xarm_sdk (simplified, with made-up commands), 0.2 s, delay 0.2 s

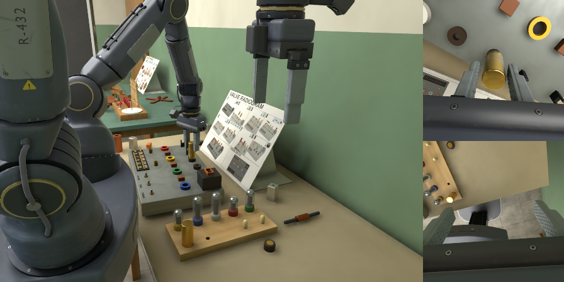R 402 -191 424, 0 0 -100, 0 -100 0, 110. L 377 442 111, 0 0 -100, -55 83 0, 38. Base. Camera 205 -620 538, 21 91 -35, 97 -22 1
right.set_servo_cartesian([402.4, -191.0, 423.8, 180.0, 0.1, 0.0])
right.set_gripper_position(850)
left.set_servo_cartesian([377.1, 441.8, 110.6, -179.8, 0.0, -146.3])
left.set_gripper_position(293)
base.move(0.0, 0.0, 0.0)

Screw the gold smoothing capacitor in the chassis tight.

right.set_servo_cartesian([402.4, -191.1, 423.8, 180.0, 0.1, 0.0])
left.set_servo_cartesian([377.0, 442.1, 111.1, -179.8, -0.1, -139.4])
left.set_gripper_position(177)
base.move(0.1, -0.1, 0.0)
